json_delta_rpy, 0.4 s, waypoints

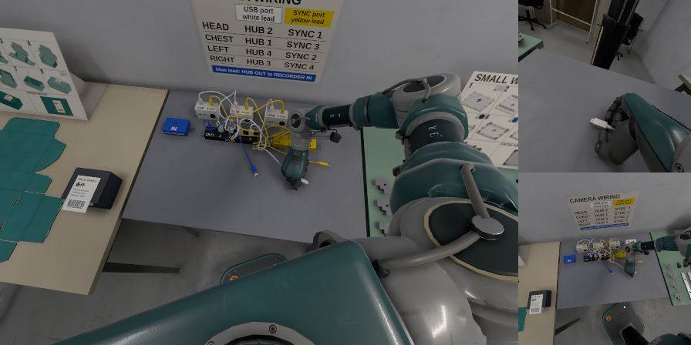R 354 -257 1, -18 -18 -97, -72 69 0, 8, tips 17 31 107, 18 64 108, 6 44 74, -10 40 66, -21 39 60. Base. Head -18 65. Camera 111 -23 741, 39 -13 -91, -31 -95 0

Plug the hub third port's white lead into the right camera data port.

{"arm": {"position": {"x": 0.4, "y": 0.4, "z": 0.4}, "rotation": {"roll": -0.1, "pitch": 0.0, "yaw": -0.1}, "grip": 0.01, "thumb": {"thumb_x": 0.0, "thumb_y": 2.8, "thumb_z": -0.4}, "index": {"index_x": 0.0, "index_y": -6.1, "index_z": 0.1}, "middle": {"middle_x": -0.1, "middle_y": 0.3, "middle_z": 0.1}, "ring": {"ring_x": -0.1, "ring_y": 0.3, "ring_z": 0.1}, "little": {"little_x": 0.3, "little_y": -0.8, "little_z": 0.0}}, "base": {"forward": 0.0, "left": 0.1, "turn_left": 0.0}}
